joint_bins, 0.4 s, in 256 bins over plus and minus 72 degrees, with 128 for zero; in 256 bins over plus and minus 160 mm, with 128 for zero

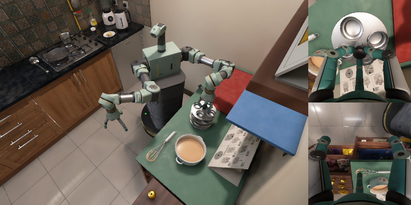R joints 98 -4 74 94 31 134 -52, 427 -485 188, 0 0 -100, 0 100 0, 142, tips 0 -82 147, 71 41 147, -71 41 147. L joints 96 25 -75 89 -137 137 139, 523 119 182, 0 0 -100, -58 82 0, 26, tips 0 21 146, 18 -10 145, -18 -11 146. Torso joints 244. Base. Camera 1056 -397 1069, -61 17 -77, 35 94 -6

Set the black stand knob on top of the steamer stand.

128 128 128 128 128 128 128 255 128 128 128 128 128 128 128 128 128 131 129 123 128 135 122 101 20 128 128 128 128 128 128 127 128 129 128 128 128 128
